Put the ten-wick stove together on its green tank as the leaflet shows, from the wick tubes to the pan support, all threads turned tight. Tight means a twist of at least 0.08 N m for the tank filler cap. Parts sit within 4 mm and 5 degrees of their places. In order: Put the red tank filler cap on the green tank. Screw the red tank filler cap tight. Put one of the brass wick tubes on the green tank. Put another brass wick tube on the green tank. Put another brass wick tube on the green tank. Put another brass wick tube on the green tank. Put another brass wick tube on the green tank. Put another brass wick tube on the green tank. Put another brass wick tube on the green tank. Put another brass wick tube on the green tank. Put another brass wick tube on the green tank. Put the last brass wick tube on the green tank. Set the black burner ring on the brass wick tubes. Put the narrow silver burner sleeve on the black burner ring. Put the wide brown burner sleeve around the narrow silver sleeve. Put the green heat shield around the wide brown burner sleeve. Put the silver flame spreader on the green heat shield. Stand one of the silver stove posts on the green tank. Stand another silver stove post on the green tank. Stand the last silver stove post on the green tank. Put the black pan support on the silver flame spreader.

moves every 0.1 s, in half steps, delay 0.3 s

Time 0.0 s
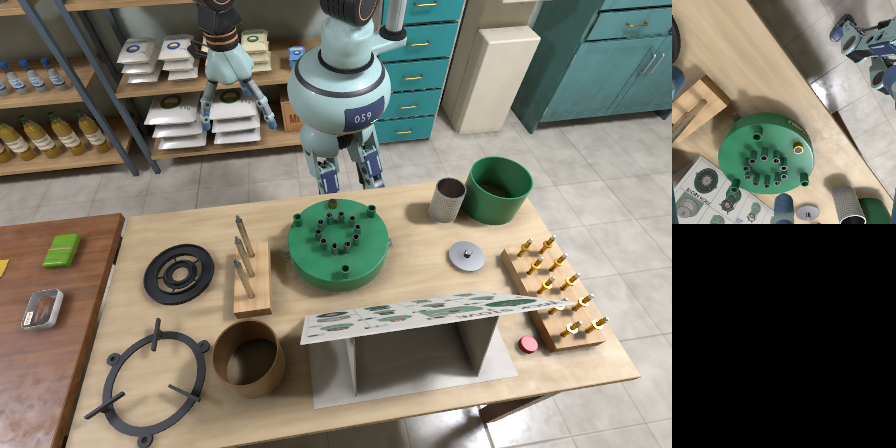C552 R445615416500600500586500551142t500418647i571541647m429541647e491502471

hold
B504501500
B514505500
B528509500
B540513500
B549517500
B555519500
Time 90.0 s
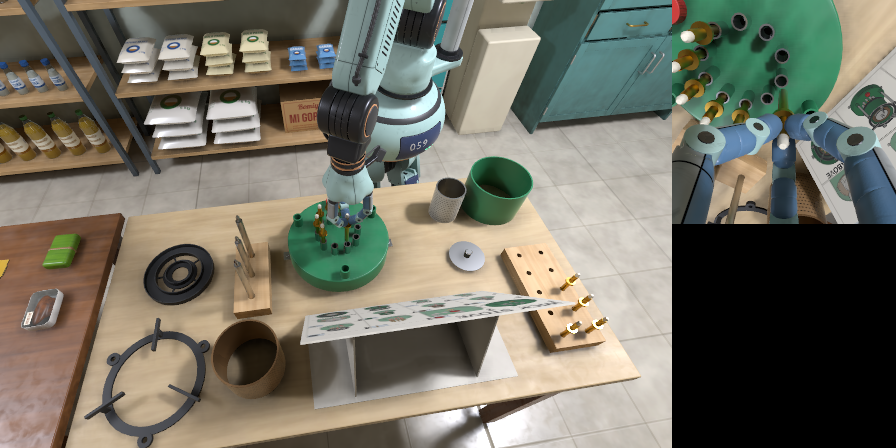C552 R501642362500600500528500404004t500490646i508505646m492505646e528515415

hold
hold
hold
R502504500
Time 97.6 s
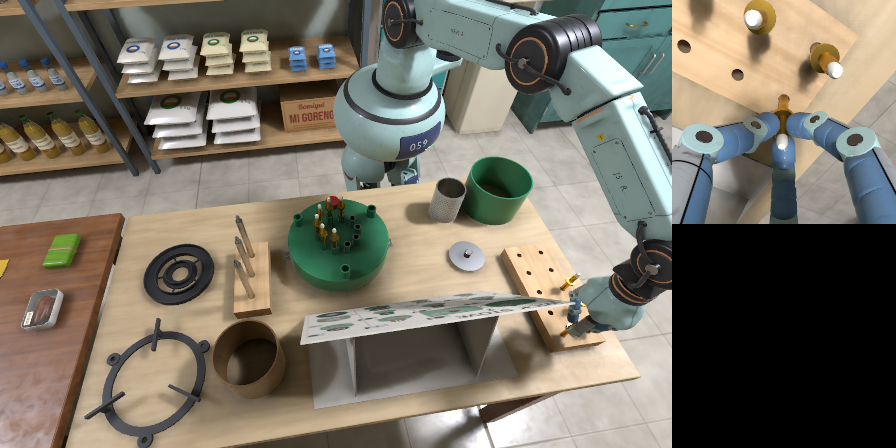C552 R617668314500600499515500401007t500488647i509505648m489506648e585570387

R498438502i482490486
R487418508i482490487
R475410517502500500500m518489488
R454412529
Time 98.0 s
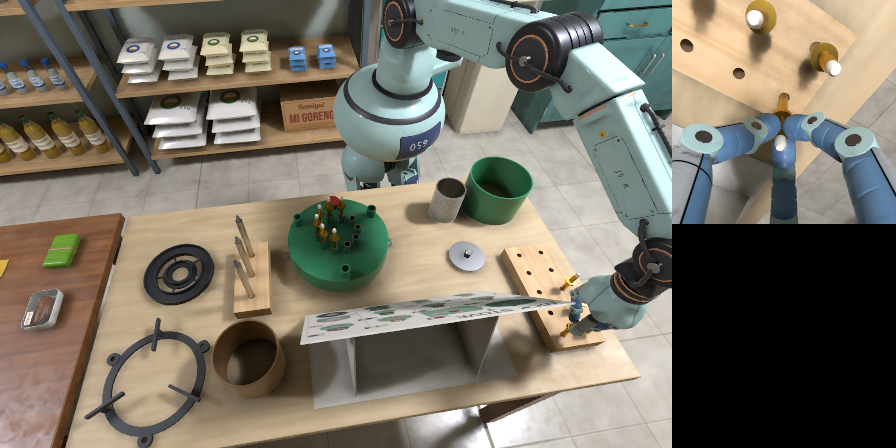C552 R617665314500600499515499401004t500488646i507504646m491505646e584568388

R436432538
R421448547
R416464552
R412474555
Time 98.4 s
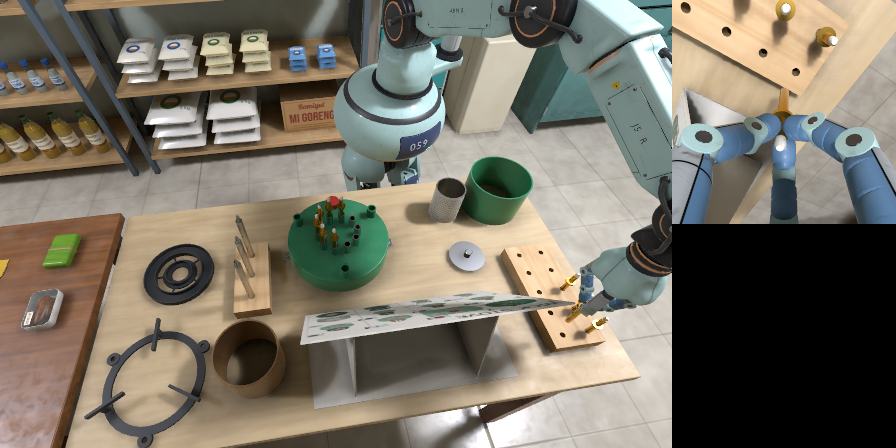C552 R612647318500600499515499401004t500489646i507504646m491505646e580550392

R411482557
R409490557
R408496555
R408500555
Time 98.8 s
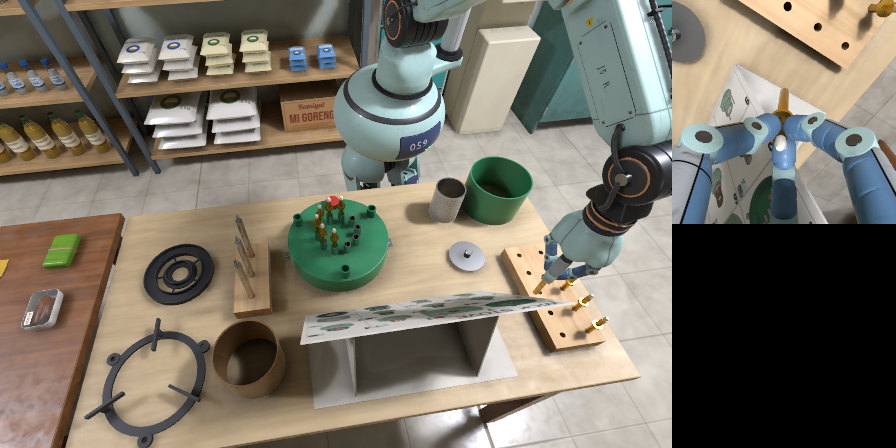C552 R594638329501600499515499401004t500489646i507504646m491505646e570531401

R410502555
R409502557
R410502555i483490488m517488488
R410502555
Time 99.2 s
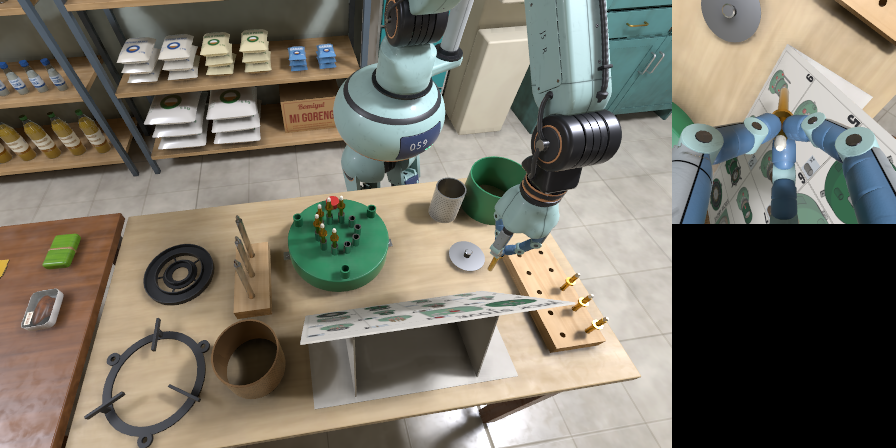C552 R574637341501600500515499401004t500489646i507504646m491505646e561520409

R408504555
R410502555
R410502555
R410502555
